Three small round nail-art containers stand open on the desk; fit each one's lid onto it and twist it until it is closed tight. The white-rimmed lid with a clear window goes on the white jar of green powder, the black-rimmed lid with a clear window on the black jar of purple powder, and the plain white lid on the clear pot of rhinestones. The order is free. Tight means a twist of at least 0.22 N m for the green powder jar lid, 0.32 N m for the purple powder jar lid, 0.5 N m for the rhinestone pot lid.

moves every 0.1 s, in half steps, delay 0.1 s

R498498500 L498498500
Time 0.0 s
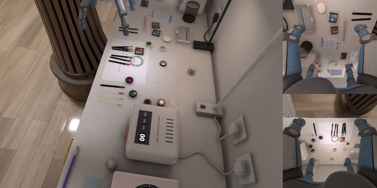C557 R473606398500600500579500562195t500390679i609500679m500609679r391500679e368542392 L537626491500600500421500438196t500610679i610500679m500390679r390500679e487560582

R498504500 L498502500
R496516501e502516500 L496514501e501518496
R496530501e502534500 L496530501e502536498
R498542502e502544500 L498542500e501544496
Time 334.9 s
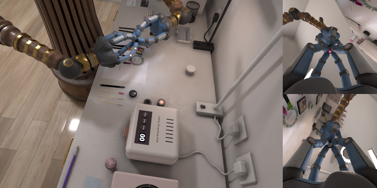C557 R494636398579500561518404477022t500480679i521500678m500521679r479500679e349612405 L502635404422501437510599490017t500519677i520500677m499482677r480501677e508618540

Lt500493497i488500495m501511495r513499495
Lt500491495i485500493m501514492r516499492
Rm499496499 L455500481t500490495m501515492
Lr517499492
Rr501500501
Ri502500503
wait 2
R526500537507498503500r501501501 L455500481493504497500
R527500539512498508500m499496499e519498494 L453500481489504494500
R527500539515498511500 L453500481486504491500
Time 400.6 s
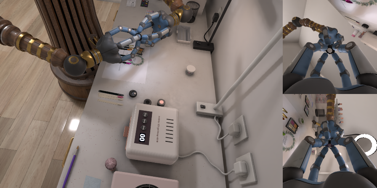C557 R498635403579499562543429444023t500479677i520499676m500521678r478501678e350610401 L505635409424500435519596478030t500525679i524500679m500476679r475499679e504621543

L493498508519474521500t500499500
L493498508514476517500r500501500
L493500506509480514500r501501500e406528492
L495500505506482511500e391526468
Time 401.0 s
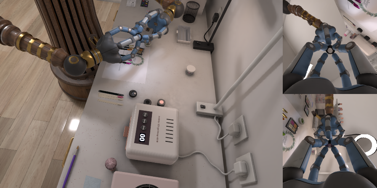C557 R498635403579499562543429444023t500479677i519499676m499521678r477500678e350610401 L504635410437500422507600494030t500525679i525500679m500476679r475499679e487628548

L493498504504484507500e386520447
L493498504503488503500e395512431
L495498503502492502500e418502432
hold
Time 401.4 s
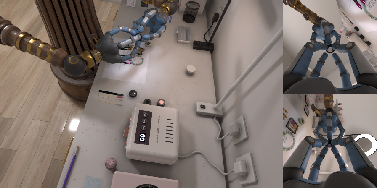C557 R498635403579499562543429444023t500479677i519499676m499521678r477500678e350610401 L505635410448499415501600498029t500525679i525500679m500476679r475500679e460632536

L499498504500500500500
hold
hold
hold
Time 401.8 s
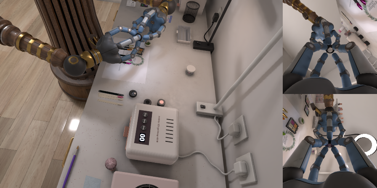C557 R498635403579499562543429444023t500479677i519499676m499521678r477500678e350610401 L504635410449499414501600498029t500525679i525500679m500476679r475500679e455632531

hold
L497500503
L495500503
hold
hold
